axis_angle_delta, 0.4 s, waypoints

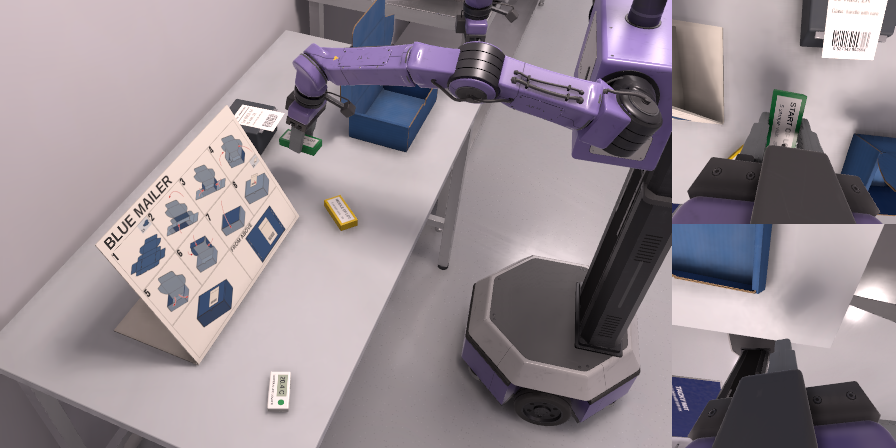R 387 -220 121, 1 0 -100, 21 -98 0, 0. L 714 203 112, 20 -5 -98, -21 -98 0, 41. Base. Camera 326 1332 1060, 18 -67 -72, -97 -26 0

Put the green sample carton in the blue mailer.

right position: 0.0 0.0 0.0
left position: -12.9 -2.8 5.7; rotation: -0.01 -0.21 0.98 1.0; gripper: 3.5
base: 0.0 0.0 0.0
